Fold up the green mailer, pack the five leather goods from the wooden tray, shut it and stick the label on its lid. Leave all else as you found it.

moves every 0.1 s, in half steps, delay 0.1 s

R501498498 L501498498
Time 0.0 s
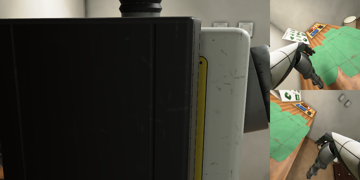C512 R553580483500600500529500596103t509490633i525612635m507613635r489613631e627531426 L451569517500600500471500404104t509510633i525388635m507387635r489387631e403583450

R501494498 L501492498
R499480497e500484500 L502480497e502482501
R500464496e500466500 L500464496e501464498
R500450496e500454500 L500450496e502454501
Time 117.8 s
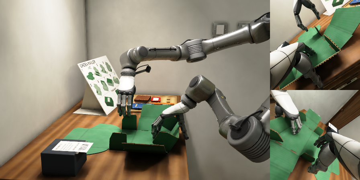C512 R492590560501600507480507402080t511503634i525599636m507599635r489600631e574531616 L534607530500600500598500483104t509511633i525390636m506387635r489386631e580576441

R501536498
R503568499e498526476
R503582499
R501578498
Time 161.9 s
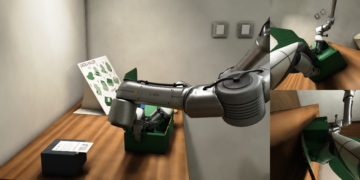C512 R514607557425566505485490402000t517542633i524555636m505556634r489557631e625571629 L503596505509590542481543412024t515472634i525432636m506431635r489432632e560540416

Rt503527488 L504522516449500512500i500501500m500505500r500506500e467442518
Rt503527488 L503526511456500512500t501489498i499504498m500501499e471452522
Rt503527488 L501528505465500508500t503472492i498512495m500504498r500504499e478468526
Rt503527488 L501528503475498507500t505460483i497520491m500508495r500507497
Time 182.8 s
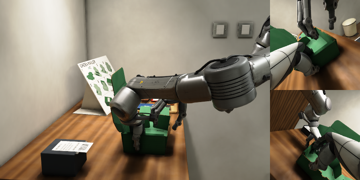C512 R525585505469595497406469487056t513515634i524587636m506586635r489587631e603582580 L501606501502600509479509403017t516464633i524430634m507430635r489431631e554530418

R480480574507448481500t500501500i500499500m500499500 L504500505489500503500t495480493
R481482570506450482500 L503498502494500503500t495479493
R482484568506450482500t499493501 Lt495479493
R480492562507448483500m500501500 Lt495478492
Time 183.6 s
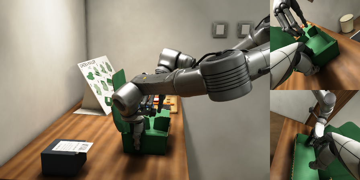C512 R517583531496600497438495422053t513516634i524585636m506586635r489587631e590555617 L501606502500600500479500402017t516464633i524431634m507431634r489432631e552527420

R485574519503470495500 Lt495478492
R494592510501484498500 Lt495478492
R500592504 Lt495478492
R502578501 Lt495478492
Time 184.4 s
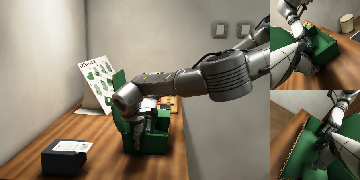C512 R513609535499600500459500409054t513515634i525585635m506586635r489587631e589557614 L501606501500600500479500402017t516464634i524431634m507431634r489432631e552527420

Lt495477492
Rt500502500 Lt495477492m500509496
L503496499500496500500t497467486i499517494m500512495r500505498
Ri501501500 L507494500505488499500t498464483i498519493m500513494
Rt500503500 L508494498505486499500t498464483i498519493
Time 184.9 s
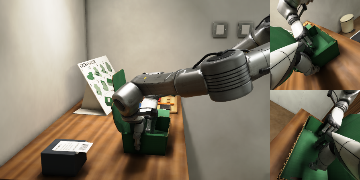C512 R513609535499600500459499409054t513515634i525585635m506586635r489587631e589557614 L501606501500600500480500402016t516464634i524432634m507432634r489432631e552527420

L506492497t498464483m499513494r500506498
R502518504500500500500 L503492499500498500500t498464483
Rt501504501i499502501m500500501 L502492501497500501500t498465483
L501492503495500501500t497465483
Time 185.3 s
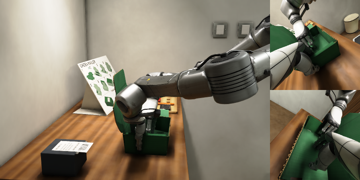C512 R513609535500600500460500408054t513515634i526585635m506586635r489587631e589557614 L502606501500600502486502401015t516463633i525432634m507432634r489432631e554528417

R502518504i498502501 Lt497465483
Lt497465484
Ri498502500 L500494500500498500500t497464483
Lt497464483
Rt501504500m501500500 Lt497464483
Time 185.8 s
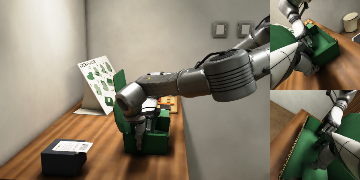C512 R513609535499600500460499408054t513515634i525586636m506586635r489587631e589557614 L502606501500600500486500401015t516463634i525433634m507432634r489432631e553527417

Lt497465483
Lt497465483
Lt497465483
L501494498504500500500t497465483
L502494497513500498500t497465483
Rt501504499 L500494496517498498500t497465484m499514494
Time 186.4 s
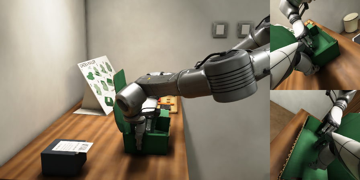C512 R513609535499600500460500409054t513516634i525586635m507586635r489587631e589557614 L502606501500600502485502401014t516463633i525432634m507432634r489432631e553527417

L500494496518498497500t497465484
Rm499500500 L500494496515500497500t497466484e506510494
Rt501505500m499500501 Lt497466484m499514493
L500492500t497466484
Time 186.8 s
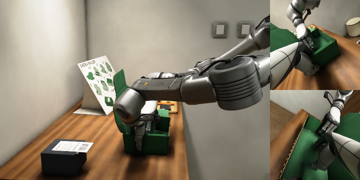C512 R513609535499600499460499408054t513515633i525586635m507586635r489587631e589557614 L502606500502599513485513402014t517462633i525432634m507432635r489432631e556531414

Lt497466484
Ri499500500 Lt497466484
Ri500499500m500499501 Lt497466484
Lt497466484
Lt497466484r500507497
Lt497466484
Rt501505501 L502494501495498501500t497466484
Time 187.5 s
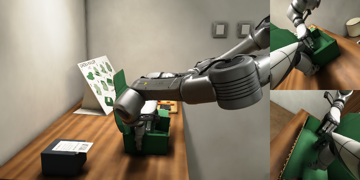C512 R513609535499600499460499408054t513515634i525586635m507586635r489587631e589557614 L502606500502599513485513402014t517462633i525432634m507432635r489432631e556530414

Rm499500501 L502496504487498502500t497466484
L501496505482498503500t497466484
Rt501505500 L500498507477500503500t497466484
L502500508477500503500t497466483r499506498
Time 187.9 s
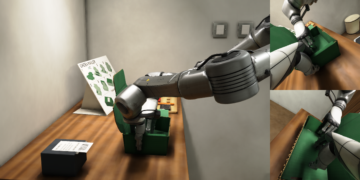C512 R513609535499600500460500408053t513516634i524586635m507586635r489587631e589557614 L502606500500600503486503401013t516463633i525433634m507433634r490433630e554528416

L501502505482500503500t497465483r499505499
L502502504487498502500t497464483r500504499
L501504503492498502500t497463482i498515494
Ri501499500 L502504501495500501500t497463482m499511495
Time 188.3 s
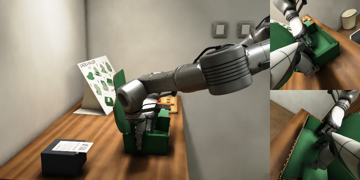C512 R513609535499600500460500408053t513516634i524586635m506586635r489587631e589557614 L502606501498600491486491401013t516464634i524435633m507434633r489435630e551524420

Rm499499500 L502504501t497463482
Lt497463482
Rt501505499 Lt497463482
Lt497463482
Lt497462482
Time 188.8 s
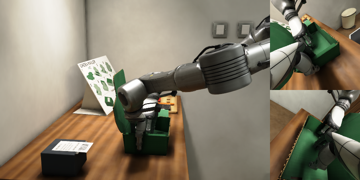C512 R513609535499600500460500409053t513516634i525586635m506585635r489587631e589557614 L502606501498599490486490402013t516464634i524435633m507434633r489435630e551524420

Rm500500501 Lt497462482
Ri500499501 Lt497480493i500507498m499506498r500501500
Rt501505500 Lt500500499i500501500m500501500r500501500
Lt500500499i500499500m500499500r500499500
Ri499499500m501500500 Lt500499500
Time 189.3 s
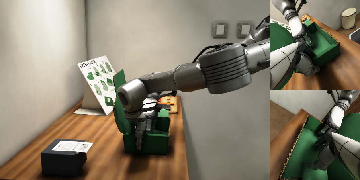C512 R513609535499600499460499409053t513516634i525586636m506586636r489587631e589557614 L503606501498599490486490402017t516467634i524434633m507434633r489435630e551524420

Lt500498500i500499500m500499500r500498500
Lt500499500i500499500m500499500
Lt500503499i500495500m500495500r500495500
Rt501505501 Lt498510499i500488501m500488501r500490501
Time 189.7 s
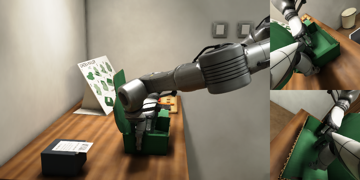C512 R513609535499600499460499409053t513516634i525586636m507586635r489587631e589557614 L503606501498599490486489402020t516468634i524432633m507432633r489432630e551524420

Lt498510500i500485502m500486502r500488501
Rt501504501 Lt499506500i500486501m500489502r500493501
L500498500503500499500t500501500i500496501m500498501
L499494497508500498500t500499500i500503500m500502500r499500501
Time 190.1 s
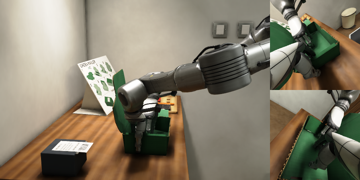C512 R513609535499600500460500408053t513517635i525586636m507585635r489587631e589557614 L503606501498599490486489402045t514477634i524415635m507417635r489420631e551524420

Rt501504500 L499470497513500498500i500505500m500504500
Rm499501500 L501434498514500499500i500504500
Ri499498499 L503412495511500497500i500503500m499503500r500501500e504460470
Rt501503499 L508412486r500501500e504452470
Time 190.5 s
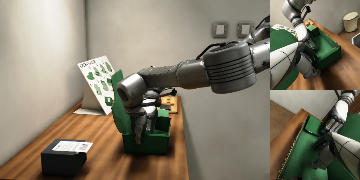C512 R513609535500600500460500408053t513517635i525586636m506586635r489587631e589556614 L503597501499600499486498401040t514476634i524420635m507420635r488420632e552522416

L515438474501500498500e507462467
L520480461i500502500
Ri499500501 L518504464m500501500
Rm500500501 L510508483i501501500
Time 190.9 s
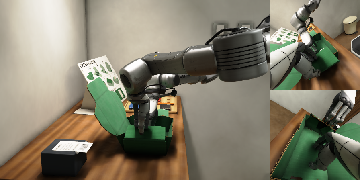C512 R513609535499600500460500408053t513516634i524585635m506586635r489587631e589557614 L506587494499600500486500401038t514476634i524423635m506422635r488421632e555514408

Ri500500501
Ri500501501
Li500499501
R503494502t500501500i500505500m501504500r500502500 Lt499504500i500493501m500496500r500496500
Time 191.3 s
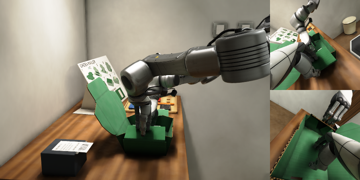C512 R513609535499600499460499408052t513516634i524584636m506586635r489587631e589557614 L507587493500600500486500401037t514476634i525424635m506422635r488421632e556514406

R503448502t500500501 Lt499507500i500488500m500492500r500493500
R501404503t499497501m500503500 L503482502500496500500t498510500i500484500m500490500r500490500
R500386507503498499500t499497500m499500500 L509446508499486502500t498511500i500483499m500489500r500490500
R491402527508488498500i500499500 L517438519499472502500t498511500i500487499m500489500r500489500
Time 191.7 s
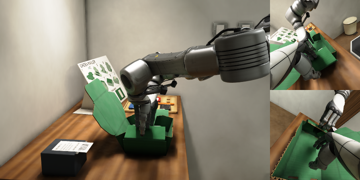C512 R513596535499600500460500409058t513515634i524589635m507589635r489588631e587553617 L506585494500600500489500401057t513485634i525410635m506413635r488412632e556514405

R477434560515474495500m500499500 L523466527499456502500t498511500i500492500m500489500r500489500
R466480575516470493500t500499500 L527496534500448500500t498511500i500494501m500490500r500489500
R468528567515472495500 L528504539500446500500t498510500i500494501m500490500r500490499
R479570545511482497500 L530504540502446501500t498510499i500492500m500490500r500490499
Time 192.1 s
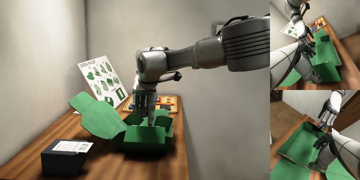C512 R508587548502600510476510403058t513514634i524588636m506589635r489588631e581540620 L511579500500600499521499402085t510499634i525397635m506399635r488398632e558508401

R491594520505492499500 L531504539502444501500t499509499m500490500r501491500
R501592505 L532504537502444501500i500495499r500494500
R504568500 L529502538501444503500r500497500
R503540499 L529504538501444503500
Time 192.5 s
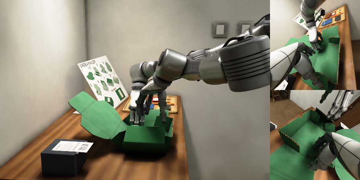C512 R505606552503599513483514402058t512513634i524588636m506589635r489588631e580544615 L517579508501600500559499419104t509510633i525389635m506388635r489388631e558518402

R503518499 L528504539499444502500
L528506539499444502500e484550564
Ri501503500 L526504538499444502500e484548572
Rm500502500 L525506540499444502500e485550582
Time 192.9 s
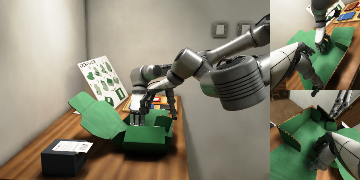C512 R505608552502599512482512402057t512513634i524586635m506587635r489588631e581546614 L523580516500600500587501451104t509510633i525388635m506387635r488387631e557530412

L528512544498444499500e487550594
Ri501504501 L524534546498456499500e495550589
Rm500502501 L518564545497478501500e506550570
Rm500502501 L509586533497492501500e514550543
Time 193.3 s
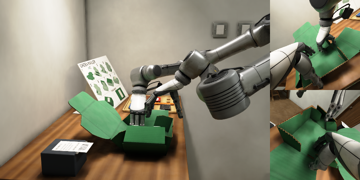C512 R505608552502599512482512402057t513514634i525587635m506588635r489588631e581546614 L527585525500600501599500484104t509510633i525388635m506387635r488387631e555541430

Ri500504501m500502501 L504598514e523548520
L502588501e522540506
Ri500505501 L501564498e518528501
L501538498
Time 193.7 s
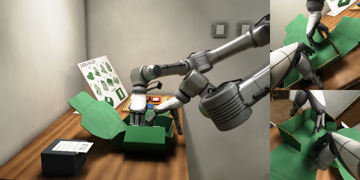C512 R505608552502599512482512402058t512513634i525587635m506588635r489588631e581546614 L528604528500600500599500486104t509510633i525388635m506387635r488387631e558551436

L501516498
L501504498
Ri500506500
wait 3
L499500497
Ri500507500 L498500496
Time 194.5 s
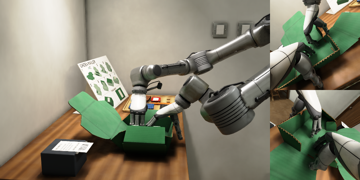C512 R505608552502599512482512402058t512513634i525587636m506588635r489588631e581546614 L528607528500600500599500486104t509510633i525388635m506387635r488387631e560553436

hold
L501500498
hold
hold
Ri500507500 L496500495
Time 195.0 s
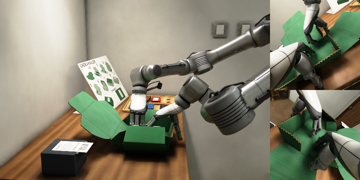C512 R505608552502599512483512402058t512513634i525588635m506589635r489588631e581546614 L528607528500600500599500486104t509510633i525388635m506387635r488387631e560553435

L491502488
L488504484
Ri500508500 L487506486
L484504491
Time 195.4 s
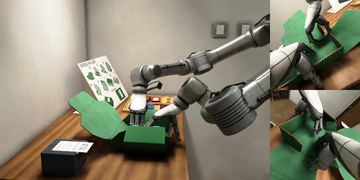C512 R505608552502599512483512402058t512513634i525588635m506589635r489588631e581546614 L526608526500600500599500485104t509510633i525388635m506387635r488387631e560553433

L483502497500502500500
L482500499
L482500499500500500500
L488506500
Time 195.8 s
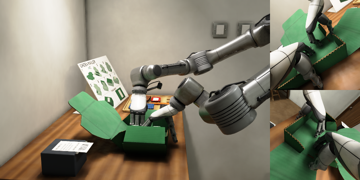C512 R505608552502599512483512402058t513514634i525588635m506589635r489588631e581546614 L522608525500600500599500485104t509510633i525388635m506387635r488387631e560552433

L496510500
L498514499
L498518499e500502504
Rm501501501 L498518499t500497501
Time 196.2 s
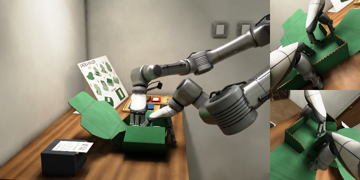C512 R505608552501599512482512402058t512513634i524588635m506589635r489588631e581546614 L521609525499600500599501484104t508512632i525388635m506388635r488387631e560552433

Ri501508501 L498518499
hold
Lt501495501m501499501
R503510499t500501500i501504500m500499500r500499500
